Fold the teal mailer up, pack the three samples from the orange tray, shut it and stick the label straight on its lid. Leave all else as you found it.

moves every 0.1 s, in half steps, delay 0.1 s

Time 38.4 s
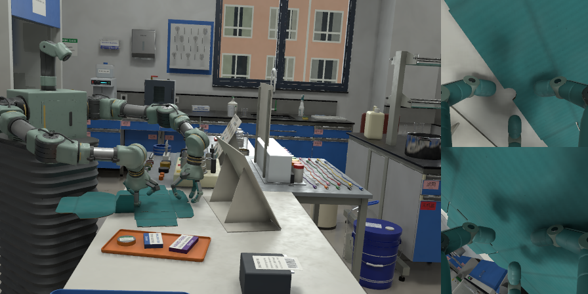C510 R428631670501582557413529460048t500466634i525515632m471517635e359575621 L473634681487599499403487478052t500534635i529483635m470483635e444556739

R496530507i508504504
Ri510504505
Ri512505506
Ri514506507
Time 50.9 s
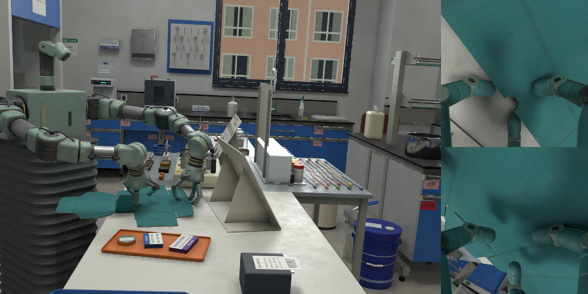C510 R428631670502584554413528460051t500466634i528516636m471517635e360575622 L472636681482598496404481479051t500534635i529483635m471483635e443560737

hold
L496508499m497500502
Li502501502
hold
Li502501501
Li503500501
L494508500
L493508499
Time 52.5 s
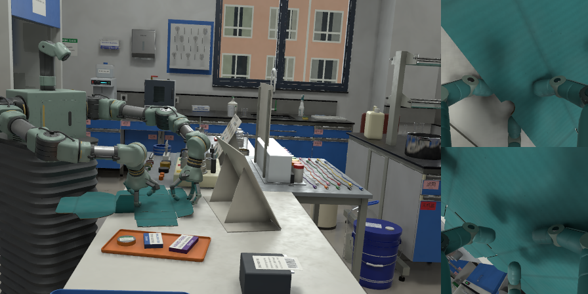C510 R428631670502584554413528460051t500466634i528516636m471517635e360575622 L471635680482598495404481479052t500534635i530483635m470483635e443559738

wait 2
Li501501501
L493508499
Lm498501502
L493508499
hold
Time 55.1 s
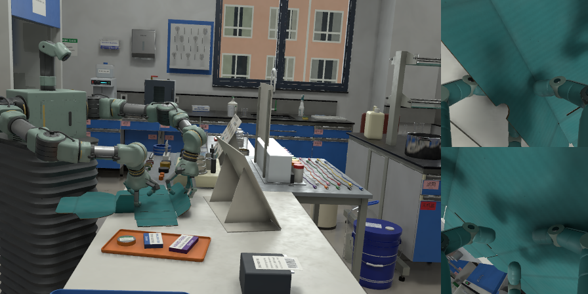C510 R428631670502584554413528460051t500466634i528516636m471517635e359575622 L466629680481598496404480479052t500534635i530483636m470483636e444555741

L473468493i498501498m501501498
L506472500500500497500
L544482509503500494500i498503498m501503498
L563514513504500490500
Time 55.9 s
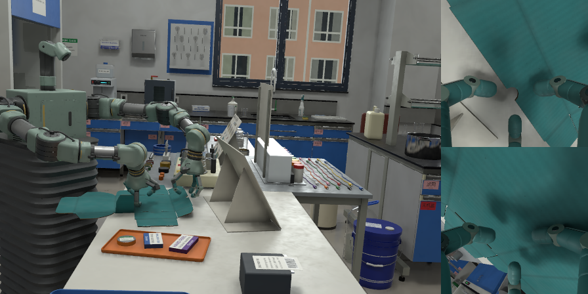C510 R428631670502584554413528460051t500466634i528516635m471517635e360575622 L473629681486599498403486478050t500534635i528484634m471484634e444554740

hold
hold
L500526497
L496548496
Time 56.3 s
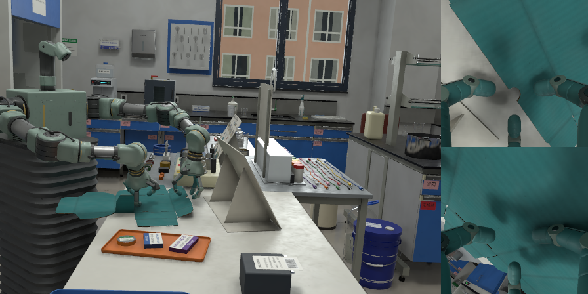C510 R428631670502584554413528460051t500466634i528516635m471517635e360575622 L474630681487599497403487478051t500534635i529483635m471483635e444555740

L481548493499500507500
L469526492497500511500
Ri528508503 L466504492496500516500
L465494494498500517500
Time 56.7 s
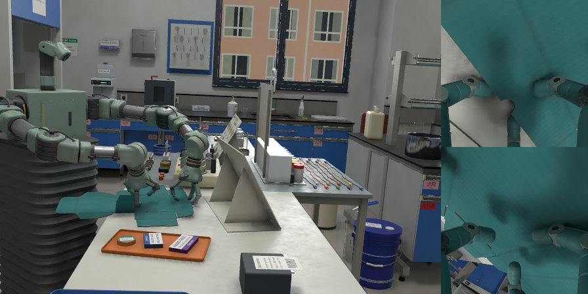C510 R428631670502584554413528460051t500466634i528516635m471517635e360575622 L470636680482598496404482479051t500533635i529482634m471482635e444559739

L470476496m499501500
L469458501
L459450508501500496500i500502500
Ri528508503 L447454515503500489500m499502500
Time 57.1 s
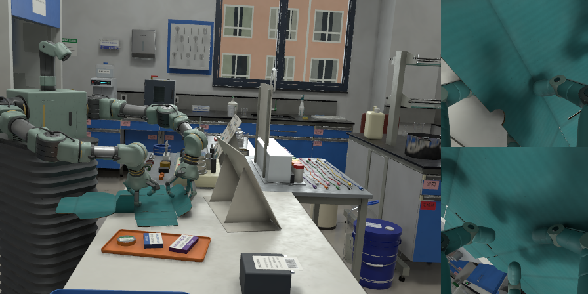C510 R428631670502584554413528460051t500466634i528516635m471517635e360575622 L465631680478597495405477479052t500534635i530482635m471482635e444557741

L438464524504500484500
L433474524503500486500
L428486523501500496500m498504500
L428498517500500506500t500499499i498503500m499503500
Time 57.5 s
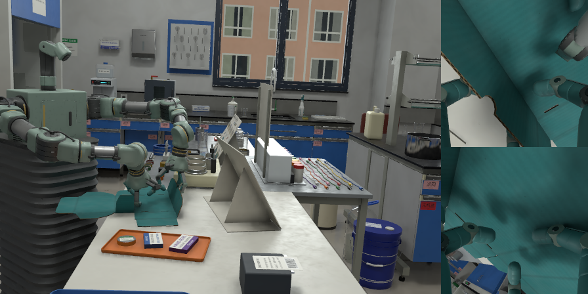C510 R428631670502584554413528460051t500466634i528516635m471517635e359575622 L456626684486599497403486479054t500534635i532481636m471481635e446550750

L437508508499500513500t500497499i494504499m503504499
L446516501498500517500t500494498i490507497m507506497
L459522497498500517500t500490495i483511492m514510493
L469524495497500514500t500485492i478515487m519514488
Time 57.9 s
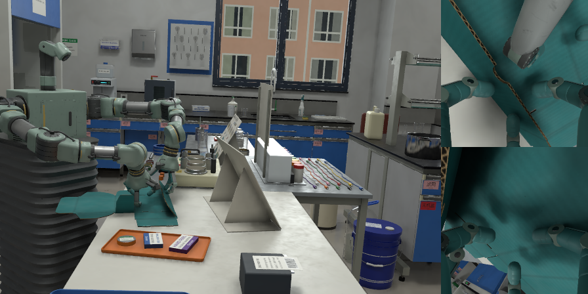C510 R428631670502584554413528460051t500466634i528516635m471517635e360575622 L446627685480598496404480479045t500530634i527482635m475484634e447551754

L480520495t500486491i481513486m517512487
L489510497t500509503i512496504m487495505
L507484501503500494500i522491511m478490511
L527456504504500487500t500509506i523491513m479491512
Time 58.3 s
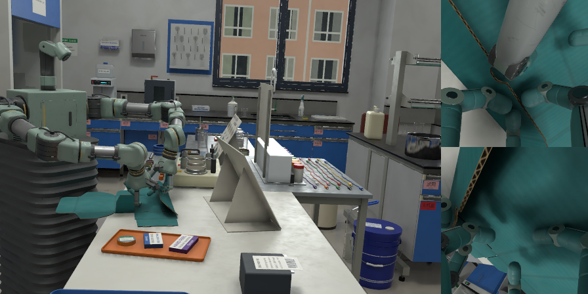C510 R428631670502584554413528460051t500466634i528516635m471517635e360575622 L443629685476597494405475479019t500522629i512491625m487491624e447553754

L541428503505500483500t500507503i523490509m476489509
L548410499504500482500t500504502i516493505m483493505
L534426496i512495503m487494504
Li501500501m495498502
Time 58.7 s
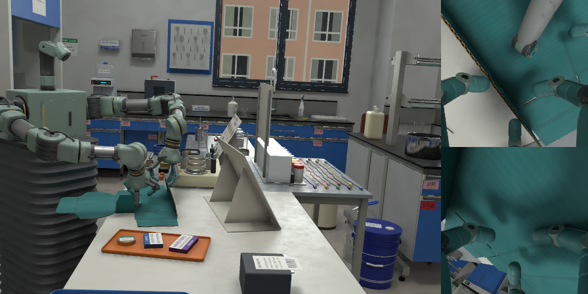C510 R428631670502584554413528460051t500466634i528516635m471517635e360575622 L450617686485599497404485478065t500533634i539479637m461478637e446546755

Li491504498m506503499
L503498500i489505497m512505497
Li491504497m512505497
Lt500501501
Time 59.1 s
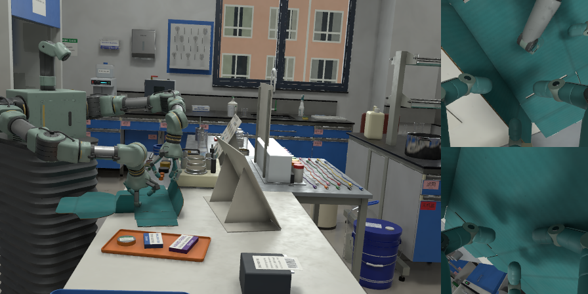C510 R428631670502584554413528460051t500466634i528516635m471517635e360575622 L451614685487599497403486478057t500534635i533482636m465481636e446542754

Lt500500501
R494536500i527509503
R493530499507498501500
R493522496503500503500
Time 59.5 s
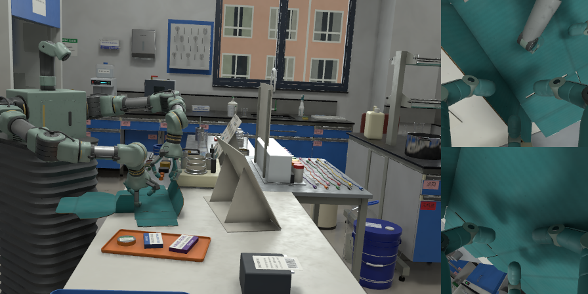C510 R428631670502584554413528459051t500466634i529516635m471517635e360575622 L452614686487599497403486478052t500534636i530483635m470483635e446542755

R493516496500500503500 Lt500500499
R494504494501500501500
R493476493
R493446493i521509503
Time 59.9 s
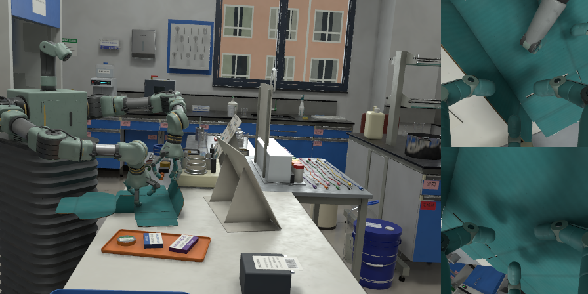C510 R428631670501586551413525459055t500466634i536516636m471517635e360573621 L452614686486599497403486478052t500534635i530483635m470483635e446542755

R494420497i515507502
R494404500i496501500 L494496500
R493400504i481495497
R494404503i478494496
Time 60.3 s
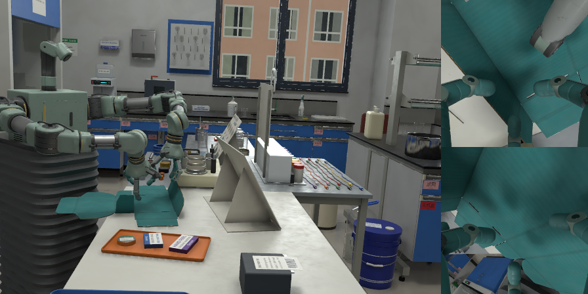C510 R428616669501585553413526459063t500466635i546523638m471517635e359565618 L452614685487599497403486478052t500534635i530483635m470483635e446542755

R496432502i484494496
Ri492497498
hold
hold
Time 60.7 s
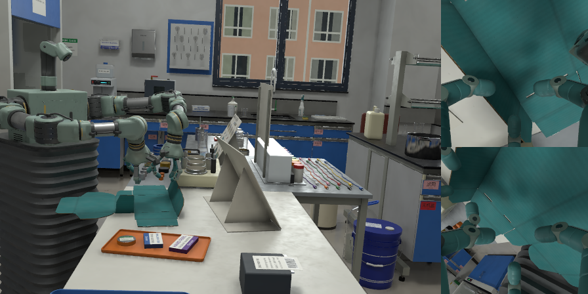C510 R427608670501585553413527459053t500466634i530517635m471517635e359560618 L452614685487599497403486478052t500534635i530483635m470483635e446542755

hold
hold
B500495506
B500486517
B500476531
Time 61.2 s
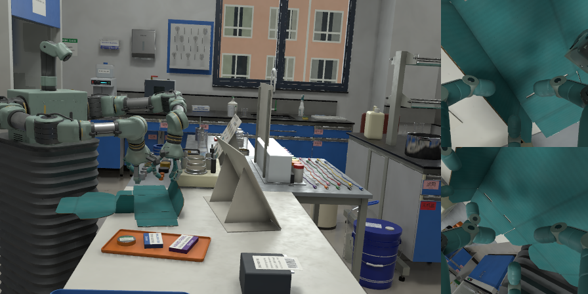C510 R428608670500585553413526459052t500466634i530517635m471517635e359560618 L452614686486599497404486478052t500534635i530483635m470483635e445542755

B500466543
R493496496 B500457554
B501450563
B502445570
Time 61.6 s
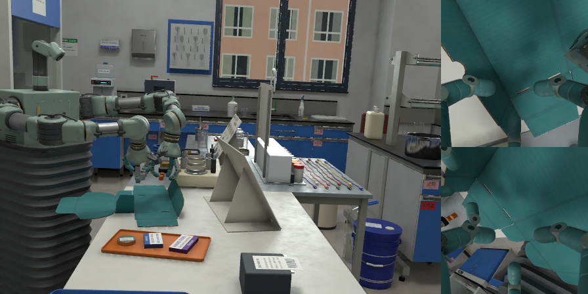C510 R425608673494585553418526449052t500466634i530517635m471517635e363560612 L448614691487599496407486467052t500534635i530483635m470483635e433542759

B502441575
B502438579
B502437580
B502438579
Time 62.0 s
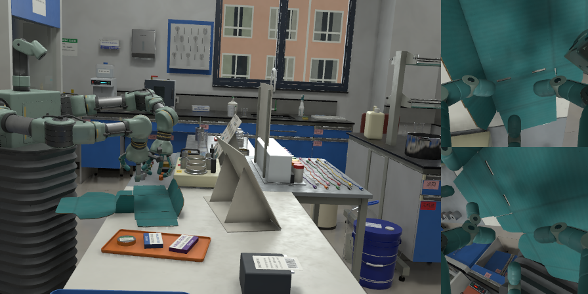C510 R421608677483584551431526433052t500466634i530517635m471517635e374560606 L439614700488599493416486447052t500534635i530483635m470483635e410542764

B502441575
B502445570
B501451562
B501458553
